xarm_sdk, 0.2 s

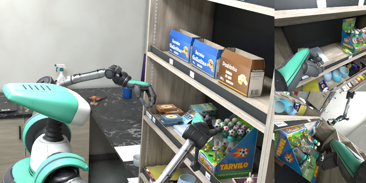R 546 -258 192, 97 25 -8, -26 96 -13, 7, tips 15 32 124, 15 64 125, 7 43 67, -10 41 60, -21 40 55. L 472 196 124, 20 -56 -81, -95 10 -30, 5, tips 15 -37 125, 21 -57 125, 4 -57 125, -13 -57 122, -28 -60 109. Base. Camera -201 -1465 745, 33 89 -30, 94 -33 5
right.set_servo_cartesian([545.5, -257.9, 192.0, -123.4, 81.2, -108.7])
right.set_gripper_position(61)
right.move_thumb(14.6, 31.8, 123.7)
right.move_index(15.2, 63.9, 125.0)
right.move_middle(6.7, 43.4, 67.4)
right.move_ring(-9.8, 41.5, 60.2)
right.move_little(-21.1, 39.7, 54.9)
left.set_servo_cartesian([471.7, 196.2, 124.1, -159.4, -30.6, -106.8])
left.set_gripper_position(46)
left.move_thumb(14.7, -36.8, 124.5)
left.move_index(21.2, -57.1, 125.2)
left.move_middle(4.1, -56.7, 125.1)
left.move_ring(-12.5, -57.2, 121.8)
left.move_little(-27.8, -59.6, 109.4)
base.move(0.0, 0.0, 0.0)

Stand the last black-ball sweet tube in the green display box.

right.set_servo_cartesian([554.0, -257.8, 184.6, -139.1, 78.6, -115.7])
right.set_gripper_position(0)
right.move_thumb(14.3, 34.9, 122.9)
right.move_index(16.2, 59.2, 123.8)
right.move_middle(6.6, 43.6, 67.2)
right.move_ring(-9.9, 41.3, 59.3)
right.move_little(-20.7, 39.7, 55.1)
left.set_servo_cartesian([471.7, 196.4, 124.1, -159.5, -30.6, -106.8])
left.set_gripper_position(47)
left.move_thumb(14.6, -36.7, 124.1)
left.move_index(21.2, -57.2, 125.2)
left.move_middle(4.1, -56.9, 125.2)
left.move_ring(-12.5, -57.1, 121.8)
left.move_little(-27.8, -59.4, 109.4)
base.move(-0.1, 0.0, 0.0)
